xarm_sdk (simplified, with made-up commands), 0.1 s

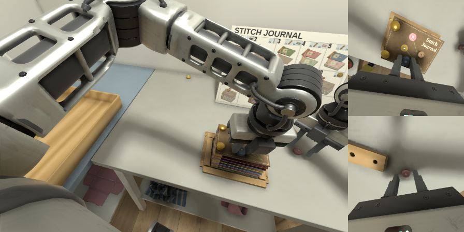R 519 -218 30, 0 0 -100, -49 -87 0, 38. L 378 -34 101, 16 5 -99, 33 -94 1, 22. Base. Head 25 46. Camera 113 34 439, 63 30 -72, 43 -90 0
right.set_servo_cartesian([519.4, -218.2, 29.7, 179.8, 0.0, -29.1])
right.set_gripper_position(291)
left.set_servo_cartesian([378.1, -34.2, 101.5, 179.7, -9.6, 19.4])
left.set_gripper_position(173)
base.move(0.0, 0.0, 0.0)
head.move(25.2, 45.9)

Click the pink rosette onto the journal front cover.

right.set_servo_cartesian([519.4, -218.3, 19.1, 179.8, -0.1, -29.4])
left.set_gripper_position(2)
base.move(0.0, -0.1, 0.0)
